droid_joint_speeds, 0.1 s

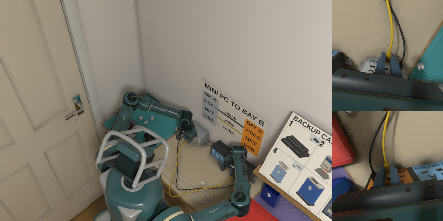R joints 89 17 -99 68 92 -82 43, 556 -84 848, 0 -1 -100, -12 99 -1, 13. L joints 101 44 -116 94 92 -69 55, 510 241 847, 9 1 -100, -12 99 0, 13. Torso joints 335. Base. Camera -288 -728 2500, 37 55 -75, 81 -59 -3

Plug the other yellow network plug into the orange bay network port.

[-0.01, -0.01, 0.00, -0.05, 0.00, 0.00, -0.04, 1.00, 0.00, 0.01, 0.01, -0.03, 0.01, -0.01, -0.04, 1.00, 0.000, 0.000, 0.000, 0.00]
